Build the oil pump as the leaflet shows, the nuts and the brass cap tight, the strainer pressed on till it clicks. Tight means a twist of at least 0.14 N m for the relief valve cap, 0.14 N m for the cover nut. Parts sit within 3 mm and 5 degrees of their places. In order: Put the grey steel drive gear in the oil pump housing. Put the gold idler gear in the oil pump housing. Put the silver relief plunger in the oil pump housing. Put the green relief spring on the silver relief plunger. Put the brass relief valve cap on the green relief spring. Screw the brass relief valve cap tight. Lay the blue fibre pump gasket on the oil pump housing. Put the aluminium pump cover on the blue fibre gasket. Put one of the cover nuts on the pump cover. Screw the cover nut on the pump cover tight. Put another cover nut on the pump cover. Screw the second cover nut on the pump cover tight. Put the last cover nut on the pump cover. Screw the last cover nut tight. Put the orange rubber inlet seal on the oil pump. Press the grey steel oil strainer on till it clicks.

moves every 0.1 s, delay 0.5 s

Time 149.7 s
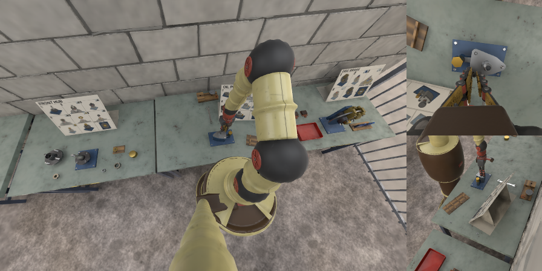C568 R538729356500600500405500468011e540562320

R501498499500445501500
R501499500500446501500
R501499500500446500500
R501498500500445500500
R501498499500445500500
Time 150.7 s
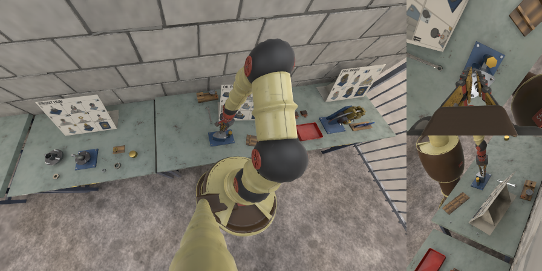C568 R538729356500600500566500425011e540562320

R501499499500445500500
R501498499500445500500
R501498499500445500500
R501499499500445500500
R501499499500445500500
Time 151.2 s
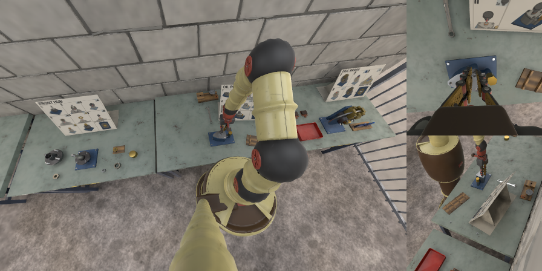C568 R538729356500600500598500518011e540562320

R500499499500445500500
R500499499500445500500
R501499499500445500500
R501498499500445500500
R501498499500445500500
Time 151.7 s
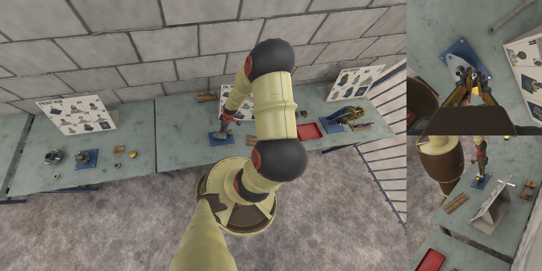C568 R538729356500600500534500594011e540562320

R501499499500445500500
R501499499500449501500
R501499499500468501500
hold
R501498499500498500500
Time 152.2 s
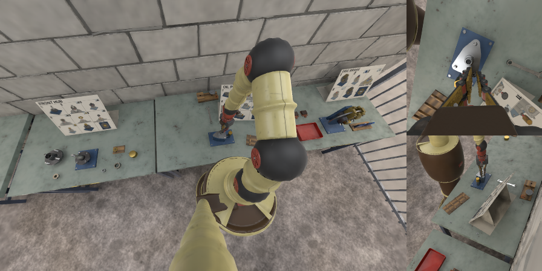C568 R538729356501600500437500577011e540562320

hold
hold
R501499499
R501500499
R501501499
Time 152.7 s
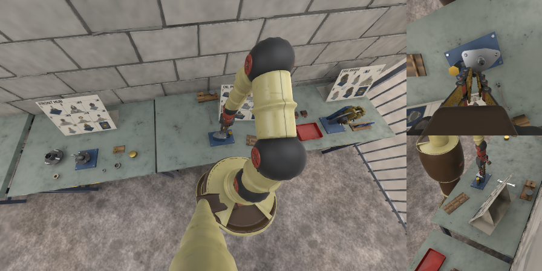C568 R538729356500600500402500519011e540562321

R501502499500503500500
R501501499500518500500
R501500499500534500500
R501500499500541500500
R500500499500542500500
R500499499500542500500
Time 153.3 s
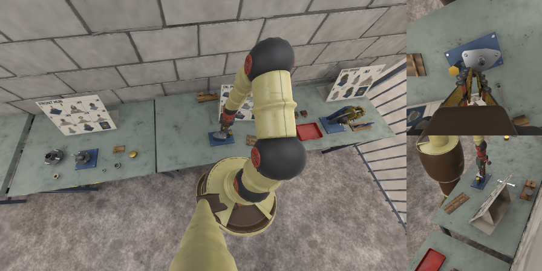C568 R538730356500600500402500518011e540562321

R500499499500542500500
R500499499501542500500
R500500499501542500500
R500500499500542500500
R500500499500542501500
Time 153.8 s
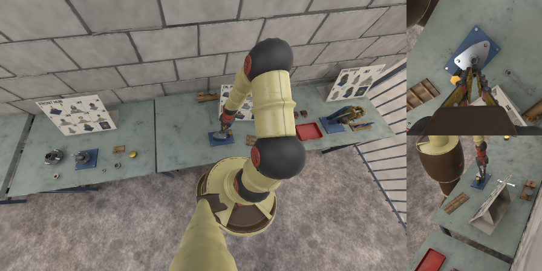C568 R538730356500600500428500569011e540563322

R499500498500542501500
R499500498500542500500
R499500498500542500500
R499500498500542501500
R499500498500542501500
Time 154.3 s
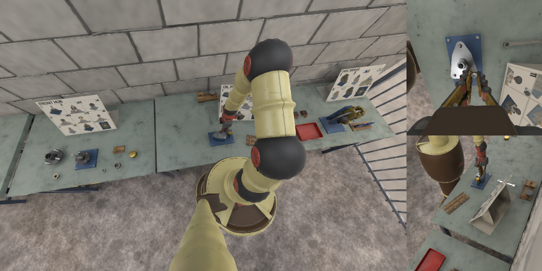C568 R538731356501600500499500600011e540563322

R499500498500542501500
R499499498500542500500
R499499498500542500500
R499500498500542501500
R499500498500542501500
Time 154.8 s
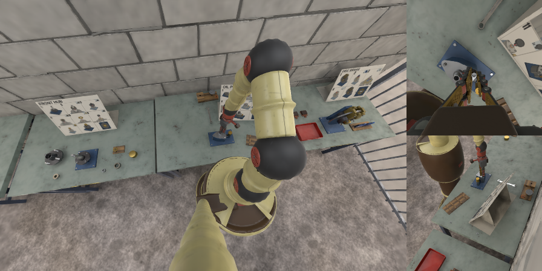C568 R538731356501600500570499571011e540563321

R499499499500542501500
R499499499500542500500
R499500499500542500500
R499500499500542501500
R499500499501542501500
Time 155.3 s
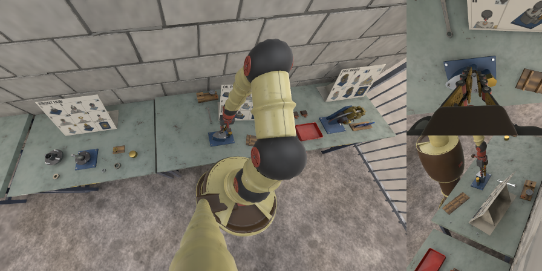C568 R538731356501600500600499500011e540563321

R499499499501542500500
R499499499500542500500
R499499499500542501500
R499500499500542500500
R499499499500542500500
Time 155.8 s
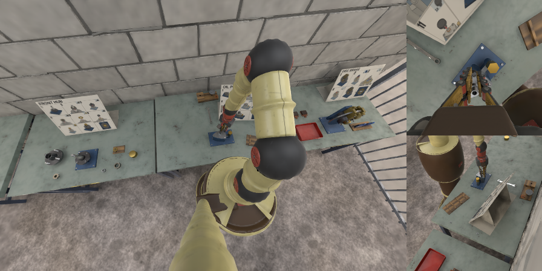C568 R538731356500600500570500428011e540563322

R499499499501542500500
R499499499501543500500
R499500499501542501500
R499499499500542501500
R499499499500542500500
